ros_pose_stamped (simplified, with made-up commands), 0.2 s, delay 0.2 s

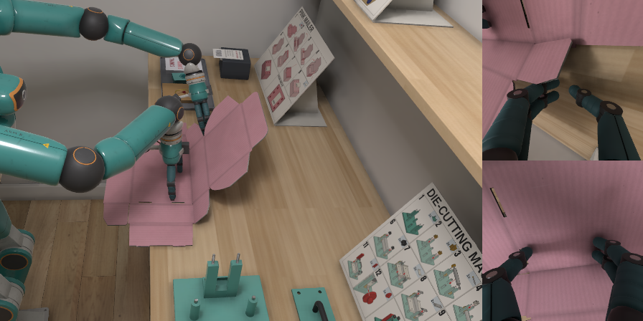R 550 -27 839, 10 0 -100, 13 99 2, 93, tips 0 -56 145, 12 54 146, -12 54 146. L 663 200 855, 25 -50 -83, 15 86 -48, 14, tips 0 18 146, 12 -13 146, -12 -13 147. Base. Camera 470 -1025 1723, 20 76 -62, 98 -15 13
right_pose: {position: {x: 0.5501, y: -0.0273, z: 0.8391}, orientation: {x: 0.064, y: 0.997, z: 0.005, w: 0.049}}
right_gripper: {position: 0.0930}
right_thumb: {thumb_x: 0.0000, thumb_y: -0.0561, thumb_z: 0.1451}
right_index: {index_x: 0.0115, index_y: 0.0538, index_z: 0.1461}
right_middle: {middle_x: -0.0115, middle_y: 0.0542, middle_z: 0.1464}
left_pose: {position: {x: 0.6626, y: 0.2000, z: 0.8551}, orientation: {x: 0.039, y: 0.955, z: -0.257, w: 0.141}}
left_gripper: {position: 0.0141}
left_thumb: {thumb_x: 0.0000, thumb_y: 0.0184, thumb_z: 0.1459}
left_index: {index_x: 0.0115, index_y: -0.0129, index_z: 0.1464}
left_middle: {middle_x: -0.0115, middle_y: -0.0125, middle_z: 0.1466}
base: {forward: 0.0000, left: 0.0000, turn_left: 0.000}

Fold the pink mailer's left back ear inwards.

right_pose: {position: {x: 0.5494, y: -0.0284, z: 0.8302}, orientation: {x: 0.068, y: 0.997, z: 0.002, w: 0.049}}
right_gripper: {position: 0.0925}
right_thumb: {thumb_x: 0.0000, thumb_y: -0.0547, thumb_z: 0.1452}
right_index: {index_x: 0.0115, index_y: 0.0539, index_z: 0.1473}
right_middle: {middle_x: -0.0115, middle_y: 0.0544, middle_z: 0.1461}
left_pose: {position: {x: 0.6013, y: 0.2044, z: 0.8544}, orientation: {x: 0.033, y: 0.970, z: -0.208, w: 0.121}}
left_gripper: {position: 0.0000}
left_thumb: {thumb_x: 0.0000, thumb_y: 0.0055, thumb_z: 0.1401}
left_index: {index_x: 0.0115, index_y: -0.0003, index_z: 0.1419}
left_middle: {middle_x: -0.0115, middle_y: -0.0007, middle_z: 0.1419}
base: {forward: -0.0001, left: 0.0002, turn_left: 0.000}
